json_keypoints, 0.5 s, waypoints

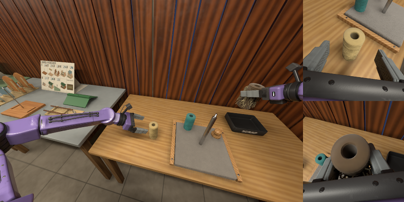R 610 -410 355, 76 36 -54, 42 -91 0, 56. L 524 108 143, 32 -78 -54, -93 -37 0, 94. Base. Camera 136 6 624, 79 11 -61, 13 -99 0
{"right": {"points": [518.7, -452.5, 420.4, 593.8, -375.4, 355.1, 626.1, -444.3, 355.1]}, "left": {"points": [486.5, 202.0, 207.9, 471.6, 86.9, 143.2, 577.3, 129.5, 143.3]}, "base": [0.0, 0.0, 0.000]}

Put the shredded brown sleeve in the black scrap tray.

{"right": {"points": [582.8, -526.9, 322.9, 688.6, -516.9, 257.8, 673.6, -581.9, 257.7]}, "left": {"points": [486.6, 202.1, 208.1, 471.6, 87.0, 143.4, 577.3, 129.7, 143.5]}}
